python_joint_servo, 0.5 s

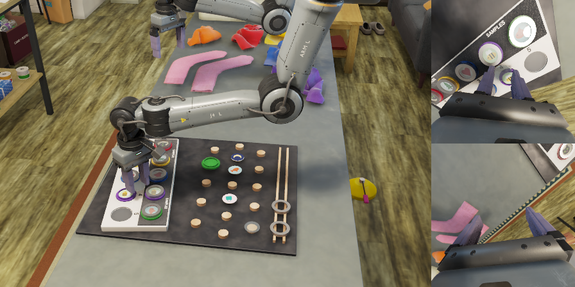R joints 15 4 -16 99 19 -114 32, 491 -188 238, 0 0 -100, 57 82 0, 94. L joints 9 2 9 78 -15 -88 -31, 474 300 67, -1 0 -100, 60 80 -1, 37. Torso joints 713. Base. Camera 120 1257 859, 13 -82 -56, -99 -15 -1
right.servo_j([0.260, 0.068, -0.272, 1.728, 0.335, -1.984, 0.551])
right.gripper.move(0.094)
left.servo_j([0.149, 0.036, 0.153, 1.366, -0.256, -1.527, -0.546])
left.gripper.move(0.037)
torso.move(0.713)
base.move(0.000, 0.000, 0.000)

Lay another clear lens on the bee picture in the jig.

right.servo_j([0.261, 0.068, -0.272, 1.728, 0.335, -1.984, 0.550])
left.servo_j([0.271, 0.067, 0.109, 1.143, -0.231, -1.422, -0.541])
left.gripper.move(0.035)
